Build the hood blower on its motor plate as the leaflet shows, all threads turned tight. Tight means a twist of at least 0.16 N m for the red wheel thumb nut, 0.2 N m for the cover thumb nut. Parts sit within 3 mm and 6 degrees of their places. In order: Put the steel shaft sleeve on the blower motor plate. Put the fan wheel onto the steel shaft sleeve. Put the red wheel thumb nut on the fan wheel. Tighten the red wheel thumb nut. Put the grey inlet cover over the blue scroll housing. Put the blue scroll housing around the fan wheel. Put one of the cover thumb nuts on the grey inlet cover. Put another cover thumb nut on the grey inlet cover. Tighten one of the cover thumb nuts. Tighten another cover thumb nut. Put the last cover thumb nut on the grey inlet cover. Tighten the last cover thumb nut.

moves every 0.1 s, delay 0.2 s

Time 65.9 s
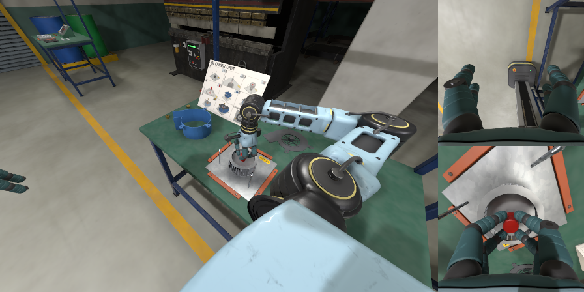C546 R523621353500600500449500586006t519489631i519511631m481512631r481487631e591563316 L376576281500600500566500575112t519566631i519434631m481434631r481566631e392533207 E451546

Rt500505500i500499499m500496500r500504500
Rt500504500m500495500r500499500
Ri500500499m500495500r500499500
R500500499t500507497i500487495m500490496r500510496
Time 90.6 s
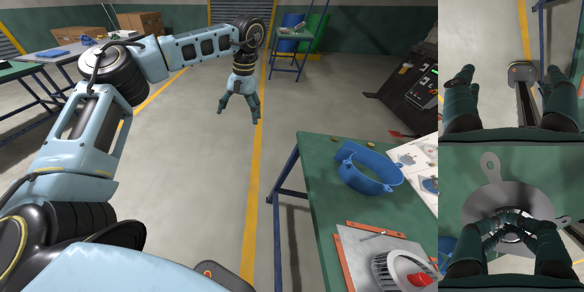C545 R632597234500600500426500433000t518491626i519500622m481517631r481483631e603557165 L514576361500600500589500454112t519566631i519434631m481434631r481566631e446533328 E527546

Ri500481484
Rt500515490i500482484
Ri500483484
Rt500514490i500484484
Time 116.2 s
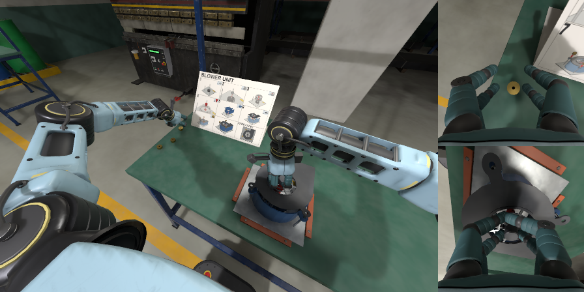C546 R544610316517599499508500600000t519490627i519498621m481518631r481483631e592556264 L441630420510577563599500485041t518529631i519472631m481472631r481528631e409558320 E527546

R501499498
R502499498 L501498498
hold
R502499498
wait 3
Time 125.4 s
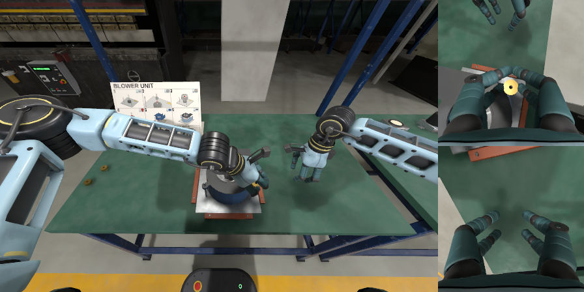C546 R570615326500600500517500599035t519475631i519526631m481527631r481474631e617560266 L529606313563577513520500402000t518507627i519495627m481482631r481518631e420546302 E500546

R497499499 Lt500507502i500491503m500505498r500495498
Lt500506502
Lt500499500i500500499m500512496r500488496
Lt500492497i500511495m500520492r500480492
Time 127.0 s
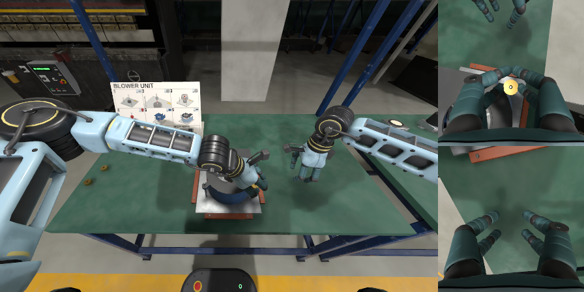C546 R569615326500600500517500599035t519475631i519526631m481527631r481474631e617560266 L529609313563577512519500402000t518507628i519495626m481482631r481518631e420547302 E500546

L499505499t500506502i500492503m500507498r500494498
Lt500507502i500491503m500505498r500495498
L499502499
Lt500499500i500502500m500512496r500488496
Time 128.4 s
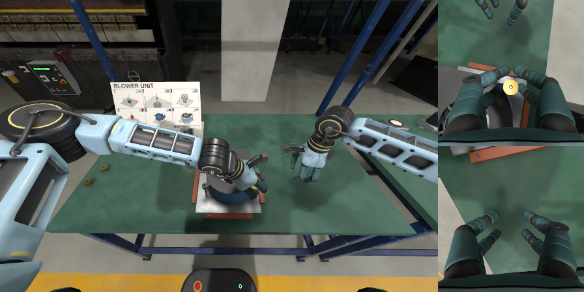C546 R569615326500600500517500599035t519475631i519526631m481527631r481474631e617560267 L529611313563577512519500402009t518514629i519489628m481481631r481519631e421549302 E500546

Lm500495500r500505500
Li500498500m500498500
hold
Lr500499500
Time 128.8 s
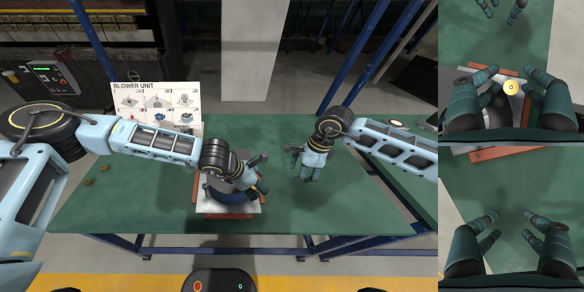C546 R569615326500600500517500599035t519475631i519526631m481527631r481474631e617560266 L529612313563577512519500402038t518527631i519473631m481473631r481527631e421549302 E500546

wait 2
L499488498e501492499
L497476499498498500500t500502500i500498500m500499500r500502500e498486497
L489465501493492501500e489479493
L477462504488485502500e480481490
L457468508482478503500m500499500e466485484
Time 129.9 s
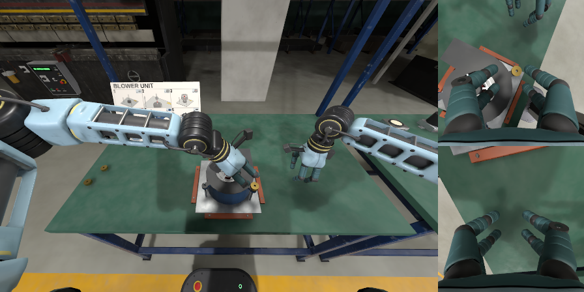C546 R569615326500600500517500599035t519475631i519526631m481527631r481474631e617560266 L512598317557582511548479415041t518529631i519472631m481472631r481528631e406541295 E500546

L421511516477465506500
L421513516478464506500
L421513516479464506500e466506467
L420513516480463506500
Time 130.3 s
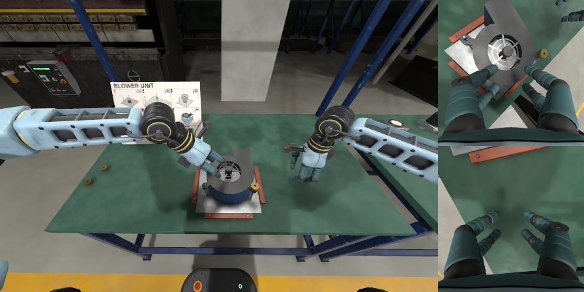C546 R569615326500600500517500599035t519475631i519526631m481527631r481474631e618560266 L490600322549586510573465442041t518529631i519472631m481472631r481528631e395543288 E500546

L420513516480463507500
L421513517481462507500
L421514517482462507500
L421514517484461508500
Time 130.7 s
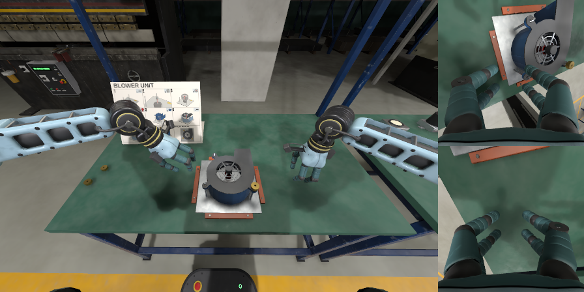C546 R569615326500600500517500599035t519475631i519526631m481527631r481474631e618560266 L465604328540591508591461484041t518529631i519472631m481472631r481528631e384546277 E500546

L420514516485461508500e489504482
L420514516486460508500e491502484
L420513516487460508500
L420513516488460509500
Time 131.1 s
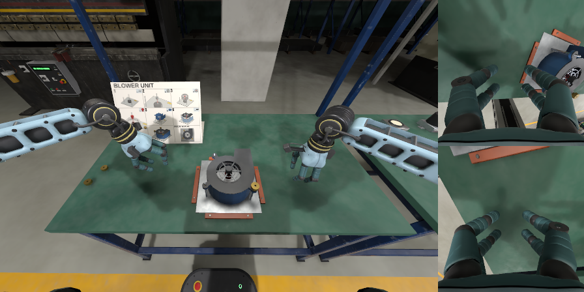C546 R569615326500600500517500599035t519475631i519526631m481527631r481474631e618560266 L436609334529595506589471536041t518529631i519472631m481472631r481528631e377549268 E500546

L420514516489460509500
L420514516490459509500
L421515517491459509500
L422517517492459509500
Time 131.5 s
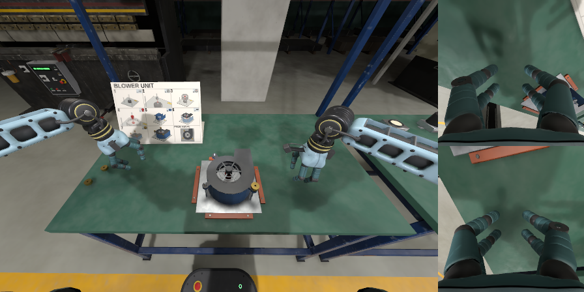C546 R569615326500600500517500599035t519475631i519526631m481527631r481474631e618560266 L411613340519598504566484574041t518529631i519472631m481472631r481528631e376550265 E500546

L423521516493459510500e508501516
L427529515494459510500e511503520
L435535513496461510500
L452537509497467509500
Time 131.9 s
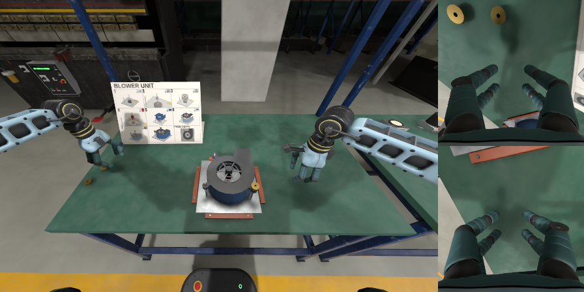C546 R569615326500600500517500599035t519475631i519526631m481527631r481474631e618560266 L386620346510600501527496596041t518529631i519472631m481472631r481528631e378551269 E500546

L470535505499475508500
L485524502500484505500
L493513499500492503500
L497505499500497502500
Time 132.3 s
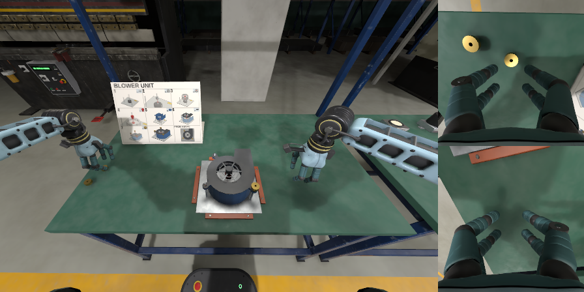C546 R569615326500600500517500599035t519475631i519526631m481527631r481474631e618560266 L374630348502600500498500600041t518529631i519472631m481472631r481528631e381554274 E500546

hold
L500500499
hold
L502499499
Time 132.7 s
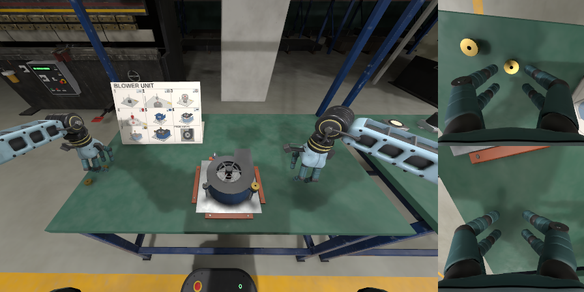C546 R569615326500600500517500599035t519475631i519526631m481527631r481474631e618560266 L373633348500600500494500600041t518529631i519472631m481472631r481528631e382555275 E500546

L504499500
L504501500
L504506500
L502510499
L501512499
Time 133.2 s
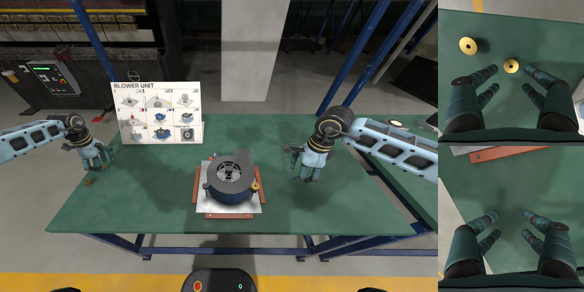C546 R569615326500600500517500599035t519475631i519526631m481527631r481474631e618560266 L374633349500600500494500600041t518529631i519472631m481472631r481528631e382555276 E500546

L500511498t500488500i500512500m500512500r500488500
L500508499
L501505499t500488500i500512500m500512500r500488500
L501503499t500498499i500503499m500502499r500497499
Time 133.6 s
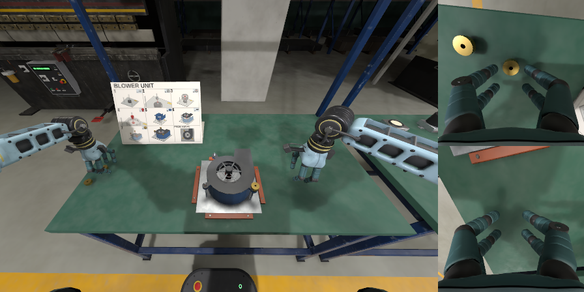C546 R569615326500600500517500599035t519475631i519526631m481527631r481474631e618560266 L374636349500600500494500600039t518527631i519473631m481473631r481527631e382556276 E500546

Lt500495498i500510496m500508497r500492497
Lt500489495i500519492m500515493r500485493
Lt500486494i500522490m500519491r500482491
Li500521491m500514494r500486494
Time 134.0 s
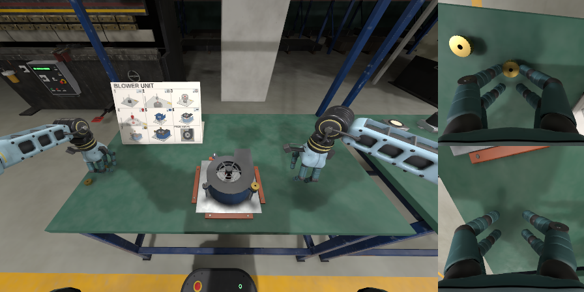C546 R569615326500600500517500599035t519475631i519526631m481527631r481474631e618560267 L374638349500600500494500600024t518519631i519480631m481483630r481517630e382557277 E500546

Lt500485495i500523491m500509496r500491496
hold
hold
R488496495500490500500t500504500i500495500m500495500r500504500 L503486499500496500500
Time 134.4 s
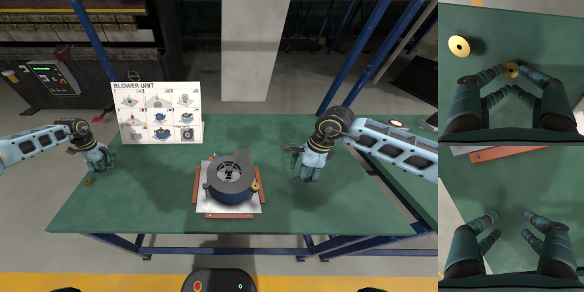C546 R569615326500600500517500599035t519475631i519526631m481527631r481474631e618560266 L374638349500600500494500600021t518518630i519481630m481494626r481506626e382557277 E500546

R475491491500478500500 L508472499500491500500
R457485486500464501500t500504500i500495500m500495500r500504500 L524459500501483500500
R444481481500453501500t500501500m500498500r500502500 L542453501500476500500
R436479479500446501500t500506499i500490498m500491498r500509498e477493534 L559456502500470500500e504478502
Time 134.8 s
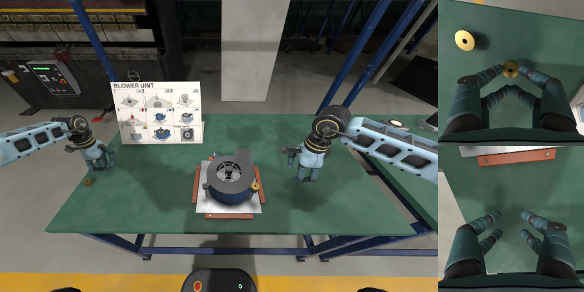C546 R564613324500600500503500600029t519478631i519522631m481523631r481477631e617560267 L376633349500600500488500599021t518518630i519481631m481494626r481506626e382555276 E500546

R433480477500443500500t500502500i500496499m500496499r500504499e472491539 L571462502500468500500e509478509
R433484478500444500500t500508498i500488496m500488497r500512497 L578469503500467500500
R436490478500446500500t500498501i500504501m500502501r500498501 L581474502500466499500
R449500482499454501500 L583477502500466499500
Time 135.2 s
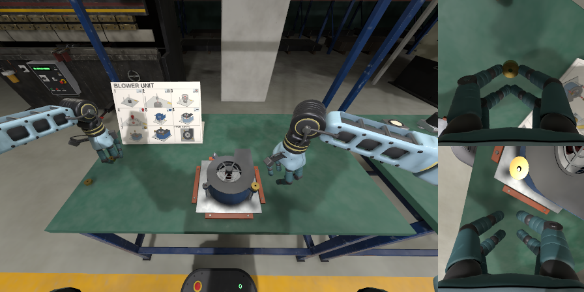C546 R544607318500600500447500585019t519482630i519516630m481517630r481483630e611558278 L394620350499600501457499590021t518518630i519480631m481494626r481506626e382549275 E500546

R464509486499465501500i500507502r500494502 L583478502500466499500
R481510492499478501500 L584479502499466499500i500524490e533483529
R492507496500489501500 L585479502499466499500e538481529
L585479502500466499500
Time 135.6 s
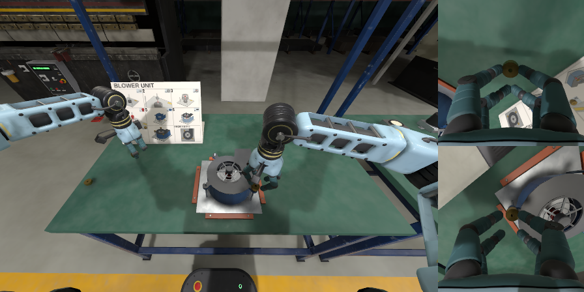C546 R527608313501600500412501547024t519480631i519519631m481519631r481481631e600558289 L423612351499600500424499564021t518518630i519480631m481494626r481506626e391542283 E500546

R500501498m500501500 L585480502500466499500
L584480502500466499500
L584481502500466499500
L584483503500466499500
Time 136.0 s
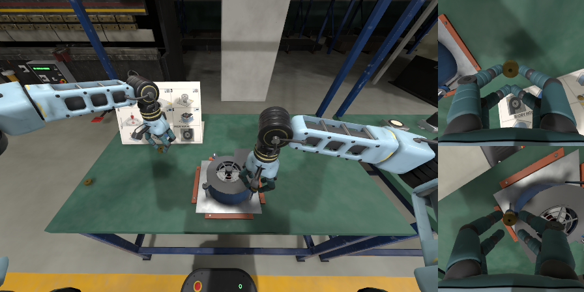C546 R526608312500600500410500544024t519480631i519520631m481520631r481480631e599558289 L450605352499600500405499531021t518518630i519480631m481494626r481506626e404536292 E500546

L584488502500467499500
L579498502500469499500
L571510501501471499500
L551520500501476499500
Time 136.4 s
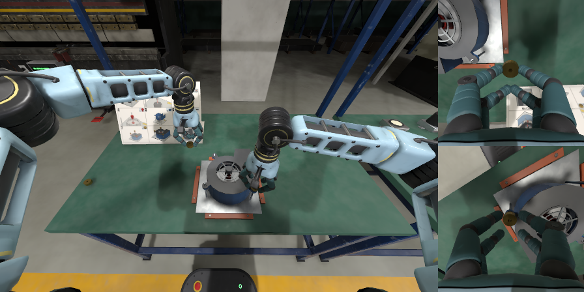C546 R526608312500600500410500544024t519480631i519520631m481520631r481480631e599558289 L473601353499600499400499499021t518518630i519480631m481494626r481506626e419534298 E500546

L531526499501482499500
L514521499501489499500
hold
hold
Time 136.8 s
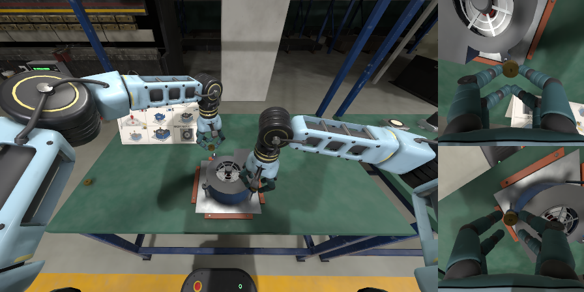C546 R526608312500600500410500544024t519480631i519520631m481520631r481480631e599558289 L490608354499600500404499472021t518518630i519480631m481494626r481506626e435538302 E500546

L500501499
hold
hold
hold
L501498499
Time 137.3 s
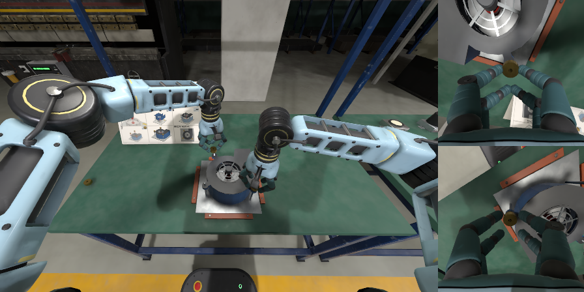C546 R526608312500600500410500544024t519480631i519520631m481520631r481480631e599558289 L490609354500600500405500470021t518518630i519481631m481494626r481506626e435538302 E500546

L502498498
L502498498
hold
L500499499500500499500
hold
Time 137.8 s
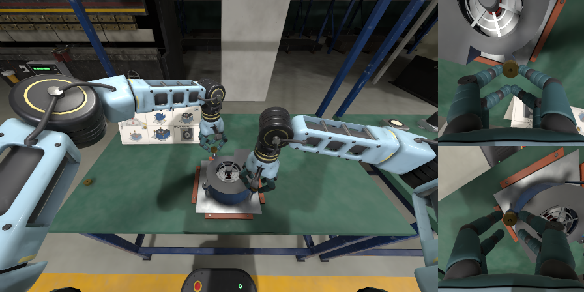C546 R526608312500600500410500544024t519480631i519520631m481520631r481480631e599558289 L491609354500600500405500470021t518518630i519481631m481494626r481506626e436538302 E500546

hold
hold
R500504499 L500501498t500478490i500536480m500519488r500481488
R501509498 L500503498t500470483i500546467m500529477r500470477
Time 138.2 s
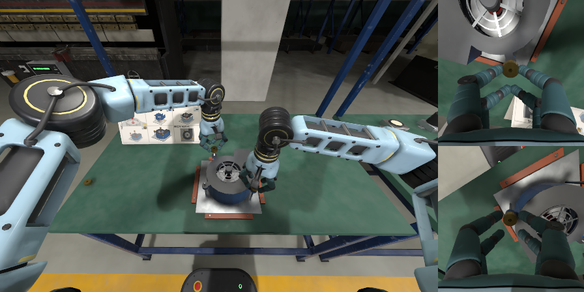C546 R526608312500600500410500544024t519480631i519520631m481520631r481480631e599558289 L491609354501600500405501470021t518518630i519481631m481494626r481506626e436538302 E500546

R501512498 L499504498t500469483i500546466m500530477
R500512499t500505500i500495500m500495500r500505500 L499504499t500469483i500546465m500530476r500470476
R500510499 L499505499r500470476
R499507499t500506500 L499505499
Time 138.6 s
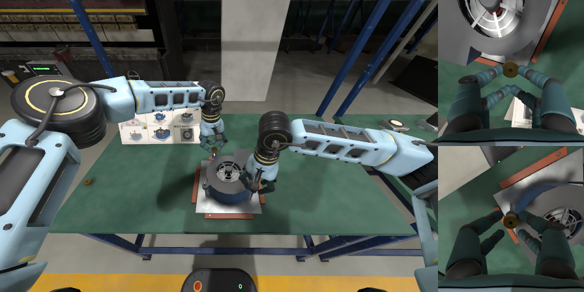C546 R527612312500600500410500544023t519480631i519519631m481520631r481481631e599560289 L491610354500600500405501470019t518517630i519482631m481495626r481505626e436539302 E500546

R499504499t500506500i500495500m500495500r500505500 L499506498
Rt500506500i500495500m500495500r500505500 L499506498
Rt500506500i500495500m500495500r500505500 L500506499
R500500499t500506500i500495500m500495500r500505500 L500505499
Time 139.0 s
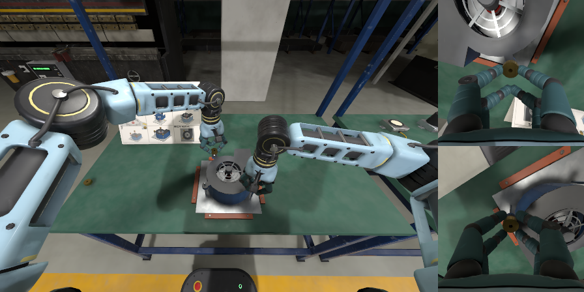C546 R527614312500600500410500544009t519488631i519513631m481514631r481487631e599561289 L491612354500600500405500470019t518516630i519482631m481495626r481505626e436540302 E500546

Rt500506500i500495500m500495500r500505500
Rt500501500i500495500m500495500r500505500 L499502499
Ri500495500m500495500r500505500
Rt500508496i500491496m500492496r500508496
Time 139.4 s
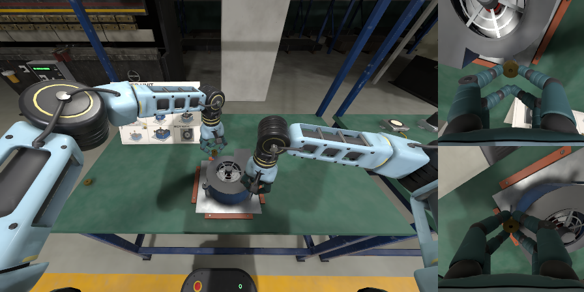C546 R527614312500600500410500544001t519493632i519509631m481509631r481491631e599561289 L491614354500600500405501470019t518517630i519482631m481495626r481505626e436541303 E500546

Rt500519491i500478487m500478487r500522487
Rt500526484i500468476m500468476r500532476
hold
hold
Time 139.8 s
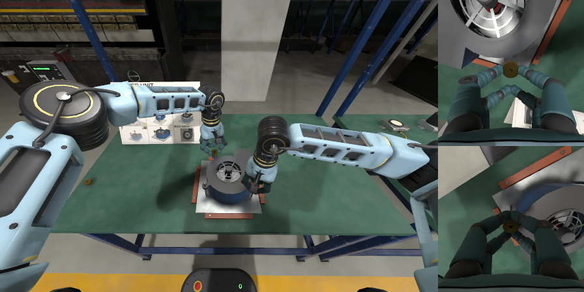C546 R527614312500600500410500544000t519495631i519506630m481506630r481495630e599561289 L491614354501600500405501470019t518517630i519482631m481495626r481505626e436541303 E500546

Rt499522486r500530478 Lt500484494i500527487m500517490r500483490
Lt500501500i500501500m500501500r500501500
Lt500502500i500498500m500498500r500502500
Lt500504500i500496500m500496500r500504500
Lt500506500i500494500m500489502r500511502
Rt500525483i500466473m500466473r500533473 Lt501508501i500493500m500486503r500514503
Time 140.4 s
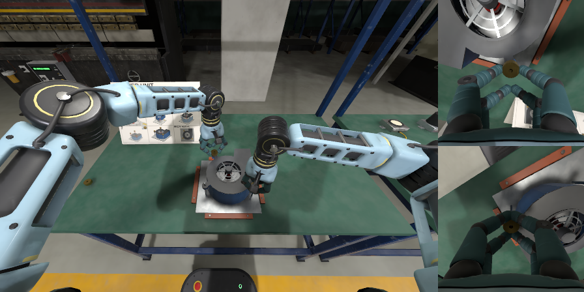C546 R527614312500600500410500544000t519496630i519505630m481505630r481496630e599561289 L491614354501600500405501470024t518519630i519480631m481493627r481507627e436541303 E500546

Rt500528481i500463469m500463469r500536469 Lt501504501i500496500m500486504r500514504
Rt500524484i500468474m500468474r500531475 Lm500489503r500510503
Rt499526482i500465470m500464470r500534471 L499499498r500506502
Rt499521486i500470477m500469477r500528478 L500499497m500496501r500504501
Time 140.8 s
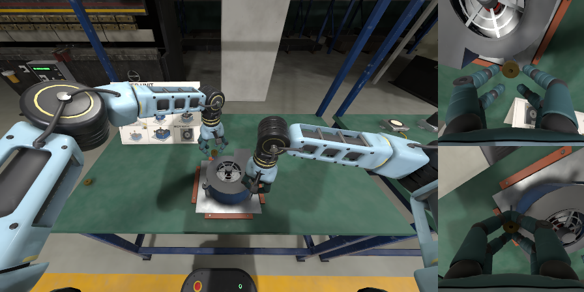C546 R527614312500600500410500544000t519497630i519504629m481504629r481498628e599561289 L491614354501600500405501470036t519526631i519474631m481480630r481520630e436541303 E500546

Rt499520487i500471479m500471479r500527480 L501499494
Rt499523484i500467474m500467474r500531475 L502500491e502496500
Rt499525482i500464469m500464469r500534471 L502500489t500495500i500510500m500504500r500495500
Rt499528479i500461464m500461464r500536466 L503500488499501500500r500495500
